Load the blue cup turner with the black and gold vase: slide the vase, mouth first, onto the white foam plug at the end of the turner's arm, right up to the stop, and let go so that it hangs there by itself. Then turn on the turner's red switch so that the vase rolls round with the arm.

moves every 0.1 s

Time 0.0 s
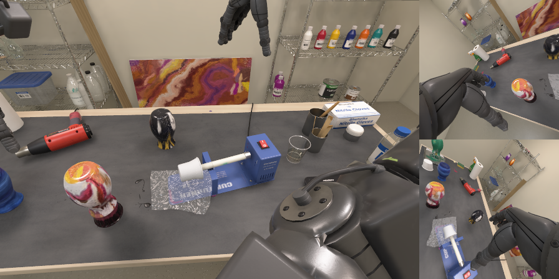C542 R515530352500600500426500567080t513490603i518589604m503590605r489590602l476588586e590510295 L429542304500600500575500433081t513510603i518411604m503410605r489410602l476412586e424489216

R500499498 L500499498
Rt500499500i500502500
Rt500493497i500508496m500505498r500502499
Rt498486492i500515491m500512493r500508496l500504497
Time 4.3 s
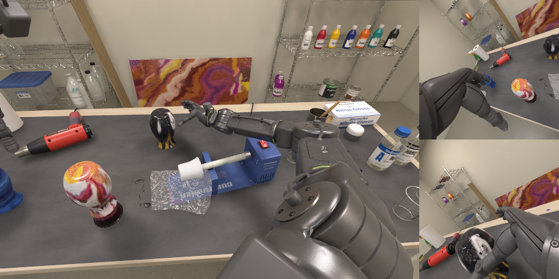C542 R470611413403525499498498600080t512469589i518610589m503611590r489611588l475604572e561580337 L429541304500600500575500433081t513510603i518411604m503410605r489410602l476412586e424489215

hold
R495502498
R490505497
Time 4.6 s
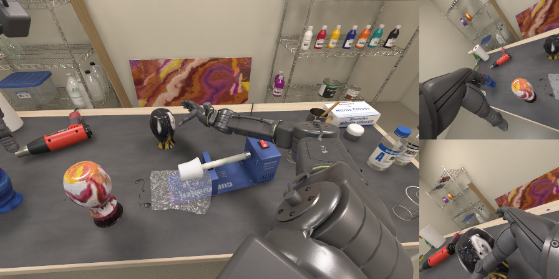C542 R470611413403525499498498600080t512469589i518610589m503611590r489611588l475604572e560580337 L429541304500600500575500433081t513510603i518411604m503410605r489410602l476412586e424489215

R483509497
R479512497
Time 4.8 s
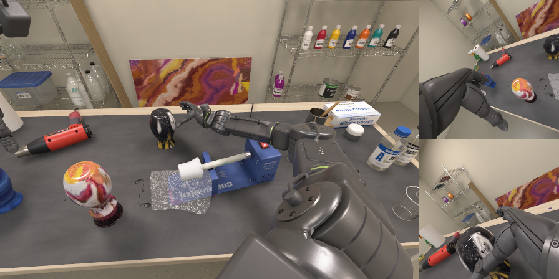C542 R467613412403525499498498600080t512469589i518610589m503611590r489611588l475604572e558582337 L429541304500600500575500433081t513510603i518411604m503410605r489410602l476412586e424489215

R476514498
R474515498t500502503i500497503m500497503r500497502l501498502
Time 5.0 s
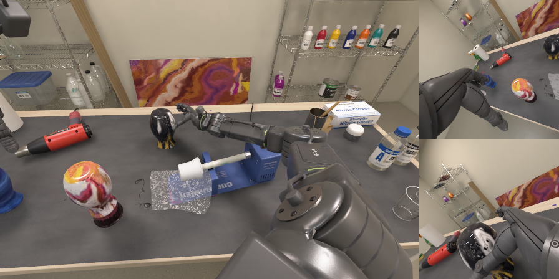C542 R463615412403525499498498600080t512469589i518610589m503611590r489611588l475604572e555585337 L429541304500600500575500433081t513510603i518411604m503410605r489410602l476412586e424489215

R475514498t500504504i500498502m500499501r500495504
R478512498t500515510i500491505m500495502
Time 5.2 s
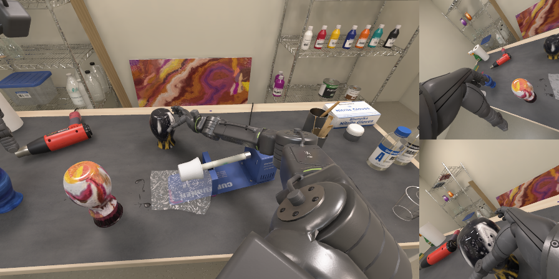C542 R458618412403525499498498600080t512471591i518609591m503609592r489608590l476601575e550587338 L429541304500600500575500433081t513510603i518411604m503410605r489410602l476412586e425489215

R483510497t500503503i500496503m500496503
R487507498t500511506i500492504m500495502
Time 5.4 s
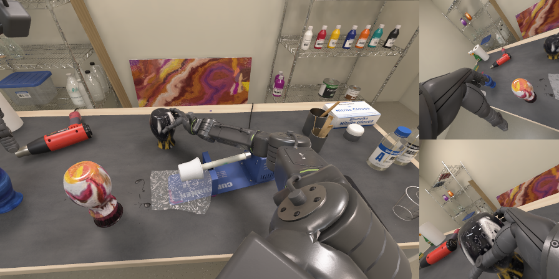C542 R455620412403525499498498600080t512478596i517604594m503606593r489606592l476600576e547589338 L430541304500600500575500433081t513510603i518411604m503410605r489410602l476412586e425489215

R492504498t500492494i500501500m500500501
Rt500499499i500500501m500501500r500496503l500499501
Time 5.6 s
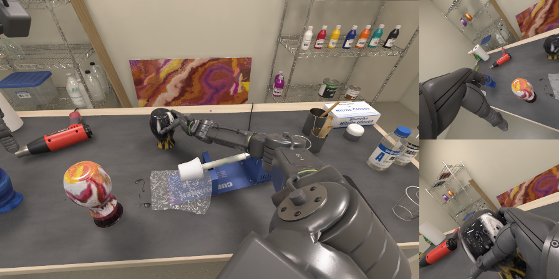C542 R453621412403525499498498600080t513478596i517601595m503605594r489606592l476600576e545590338 L430541304500600500575500433081t513510603i518411604m503410605r489410602l476412586e425489215

Ri500501500m500501500
Rt500503502i500498501m500499501r500496503l500498502
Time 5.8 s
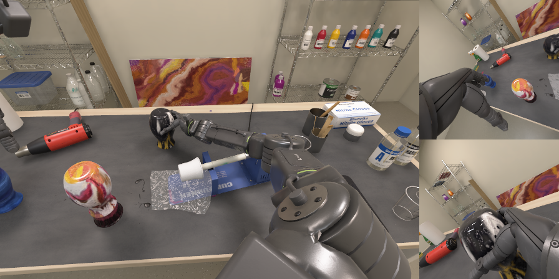C542 R453622412403525499498498600080t512476595i517603595m503606594r489603594l476598578e544590338 L430541304500600500575500433081t513510603i518411604m503410605r489410602l476412586e425489215

Rt500498499i500498501l500498502
Rt500501501i500497503m500496504r500495503l500495504
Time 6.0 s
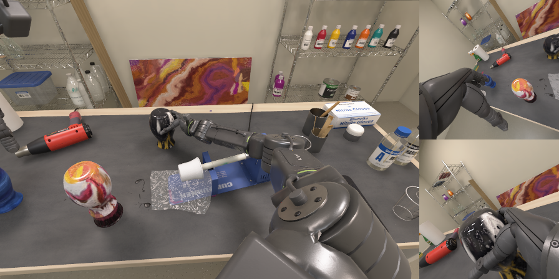C542 R453622412403525499498498600080t512476595i517601596m503605595r489601595l476596579e544590338 L430541304500600500575500433081t513510603i518411604m503410605r489410602l476412586e425489215

Rm500496503r500495503
Rt500502502i500496503m500495504r500495503l500496503
